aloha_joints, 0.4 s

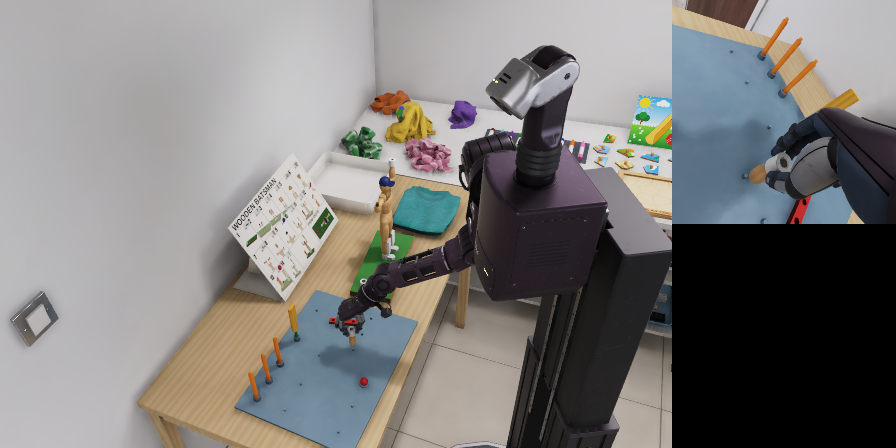R joints -11 17 6 73 32 -29 -20, 360 -298 85, 0 0 -100, 100 -2 0, 14, tips 13 26 104, 20 52 105, 5 54 105, -9 35 47, -18 35 42. Torso joints 922. Base. Camera 392 758 1335, -1 -77 -63, -99 8 -8
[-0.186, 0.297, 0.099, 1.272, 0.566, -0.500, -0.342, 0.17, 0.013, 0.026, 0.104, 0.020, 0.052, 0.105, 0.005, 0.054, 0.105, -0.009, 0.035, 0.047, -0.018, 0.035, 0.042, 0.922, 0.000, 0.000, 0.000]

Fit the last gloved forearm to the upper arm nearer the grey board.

[-0.345, 0.459, 0.194, 1.560, 0.692, -0.674, -0.293, 0.00, 0.014, 0.038, 0.101, 0.019, 0.047, 0.104, 0.005, 0.048, 0.103, -0.009, 0.034, 0.048, -0.018, 0.035, 0.042, 0.922, 0.000, 0.000, 0.000]
